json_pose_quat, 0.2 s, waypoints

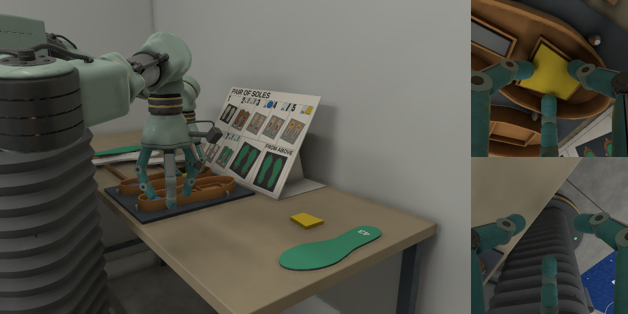R 440 -119 929, -1 0 -100, -69 -72 1, 56, tips 0 -36 147, 31 18 147, -31 18 147. L 389 322 838, 1 0 -100, -16 99 0, 40, tips 0 29 147, 23 -13 146, -24 -14 146. Base. Camera 604 -780 1176, -6 96 -26, 100 6 -1
{"right": {"position": [0.440, -0.119, 0.929], "rotation": [0.003, 0.928, -0.374, -0.002], "gripper": 0.056, "thumb": [0.000, -0.036, 0.147], "index": [0.031, 0.018, 0.147], "middle": [-0.031, 0.018, 0.147]}, "left": {"position": [0.389, 0.322, 0.838], "rotation": [0.004, -0.078, 0.997, 0.002], "gripper": 0.040, "thumb": [0.000, 0.029, 0.147], "index": [0.023, -0.013, 0.146], "middle": [-0.024, -0.014, 0.146]}, "base": [0.000, 0.000, 0.000]}

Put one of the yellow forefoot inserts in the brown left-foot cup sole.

{"right": {"position": [0.440, -0.120, 0.929], "rotation": [-0.001, 0.927, -0.374, 0.000], "index": [0.031, 0.018, 0.146], "middle": [-0.031, 0.017, 0.147]}, "left": {"rotation": [0.001, -0.075, 0.997, 0.003], "gripper": 0.025, "thumb": [0.000, 0.026, 0.146], "index": [0.021, -0.012, 0.145], "middle": [-0.020, -0.011, 0.145]}, "base": [0.000, 0.000, -0.001]}
